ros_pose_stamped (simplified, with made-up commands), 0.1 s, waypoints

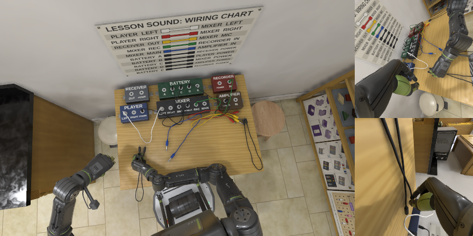R 448 100 843, 75 -22 -62, 32 95 5, 0, tips 14 41 125, 16 56 127, 7 44 68, -10 41 61, -21 41 55. L 433 200 1075, 7 3 -100, -39 92 0, 0, tips 15 -38 124, 16 -55 125, 6 -44 74, -10 -40 66, -21 -39 60. Base. Camera 339 -86 1965, 20 -8 -98, -38 -92 0
right_pose: {position: {x: 0.4476, y: 0.1005, z: 0.8426}, orientation: {x: 0.156, y: 0.886, z: -0.048, w: 0.433}}
right_gripper: {position: 0.0000}
right_thumb: {thumb_x: 0.0141, thumb_y: 0.0414, thumb_z: 0.1247}
right_index: {index_x: 0.0162, index_y: 0.0556, index_z: 0.1265}
right_middle: {middle_x: 0.0066, middle_y: 0.0439, middle_z: 0.0678}
right_ring: {ring_x: -0.0096, ring_y: 0.0409, ring_z: 0.0607}
right_little: {little_x: -0.0212, little_y: 0.0406, little_z: 0.0547}
left_pose: {position: {x: 0.4329, y: 0.1997, z: 1.0753}, orientation: {x: -0.197, y: 0.980, z: 0.008, w: 0.037}}
left_gripper: {position: 0.0000}
left_thumb: {thumb_x: 0.0151, thumb_y: -0.0380, thumb_z: 0.1237}
left_index: {index_x: 0.0162, index_y: -0.0554, index_z: 0.1253}
left_middle: {middle_x: 0.0060, middle_y: -0.0436, middle_z: 0.0739}
left_ring: {ring_x: -0.0097, ring_y: -0.0400, ring_z: 0.0661}
left_little: {little_x: -0.0214, little_y: -0.0392, little_z: 0.0596}
base: {forward: 0.0000, left: 0.0000, turn_left: 0.000}

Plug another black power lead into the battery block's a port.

right_pose: {position: {x: 0.4445, y: 0.0949, z: 0.8675}, orientation: {x: 0.156, y: 0.887, z: -0.045, w: 0.432}}
right_thumb: {thumb_x: 0.0157, thumb_y: 0.0502, thumb_z: 0.1220}
right_index: {index_x: 0.0181, index_y: 0.0446, index_z: 0.1235}
right_middle: {middle_x: 0.0066, middle_y: 0.0439, middle_z: 0.0659}
right_ring: {ring_x: -0.0105, ring_y: 0.0419, ring_z: 0.0587}
right_little: {little_x: -0.0212, little_y: 0.0405, little_z: 0.0538}
left_pose: {position: {x: 0.4479, y: 0.1552, z: 1.0484}, orientation: {x: -0.030, y: 0.996, z: -0.002, w: 0.084}}
left_thumb: {thumb_x: 0.0151, thumb_y: -0.0375, thumb_z: 0.1239}
left_index: {index_x: 0.0159, index_y: -0.0563, index_z: 0.1256}
left_middle: {middle_x: 0.0065, middle_y: -0.0436, middle_z: 0.0744}
left_ring: {ring_x: -0.0097, ring_y: -0.0395, ring_z: 0.0663}
left_little: {little_x: -0.0212, little_y: -0.0391, little_z: 0.0596}
base: {forward: -0.0002, left: 0.0001, turn_left: 0.000}
